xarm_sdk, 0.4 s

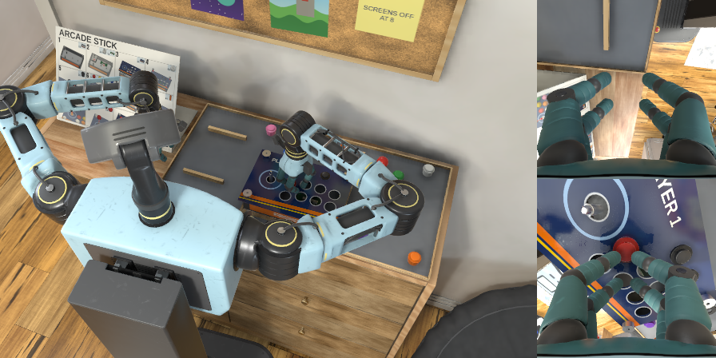R 411 -192 97, 0 0 -100, 82 -57 0, 11, tips 19 -14 131, 19 13 131, -19 12 131, -19 -12 131. L 384 178 161, 0 0 -100, -100 0 0, 34, tips 18 25 131, 19 -25 131, -19 -25 131, -19 25 131. Base. Camera -392 -354 1227, 57 17 -81, 26 -96 -1
right.set_servo_cartesian([411.1, -192.4, 97.2, 179.9, -0.2, 55.1])
right.set_gripper_position(84)
right.move_thumb(18.9, -13.8, 131.1)
right.move_index(18.6, 13.4, 131.0)
right.move_middle(-18.6, 12.3, 130.8)
right.move_ring(-18.6, -12.2, 130.9)
left.set_servo_cartesian([384.0, 178.3, 160.6, 180.0, -0.1, -89.9])
left.set_gripper_position(259)
left.move_thumb(18.2, 25.4, 131.4)
left.move_index(18.6, -24.9, 131.3)
left.move_middle(-18.6, -24.9, 131.0)
left.move_ring(-18.6, 24.6, 130.8)
base.move(0.0, 0.0, 0.0)

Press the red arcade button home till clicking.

right.set_servo_cartesian([410.8, -192.0, 93.7, 179.9, -0.1, 55.1])
right.set_gripper_position(10)
right.move_thumb(18.9, -8.7, 131.5)
right.move_index(18.6, 8.5, 131.2)
right.move_middle(-18.6, 9.0, 131.0)
right.move_ring(-18.6, -7.6, 131.1)
left.set_servo_cartesian([384.0, 178.1, 160.7, 180.0, -0.1, -90.0])
left.move_middle(-18.6, -25.0, 131.0)
left.move_ring(-18.6, 24.7, 130.8)
base.move(0.0, -0.1, 0.0)
